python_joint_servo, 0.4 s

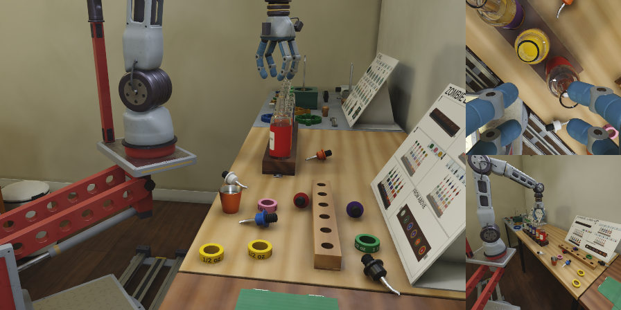R joints 53 1 113 1 66 31, 552 -324 267, 1 1 -100, 8 -100 0, 41, tips 19 -29 147, 18 29 147, -18 29 146, -18 -29 147. Torso joints 328. Base. Camera -188 -1155 400, 55 77 -31, 81 -58 -1
arm.servo_j([0.933, 0.010, 1.973, 0.016, 1.155, 0.549])
arm.gripper.move(0.041)
arm.move_thumb(0.019, -0.029, 0.147)
arm.move_index(0.018, 0.029, 0.147)
arm.move_middle(-0.018, 0.029, 0.146)
arm.move_ring(-0.018, -0.029, 0.147)
torso.move(0.328)
base.move(0.000, 0.000, 0.000)

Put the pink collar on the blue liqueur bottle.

arm.servo_j([1.172, 0.106, 1.981, 0.003, 1.047, 0.359])
arm.gripper.move(0.042)
arm.move_thumb(0.019, -0.028, 0.147)
arm.move_ring(-0.018, -0.029, 0.146)
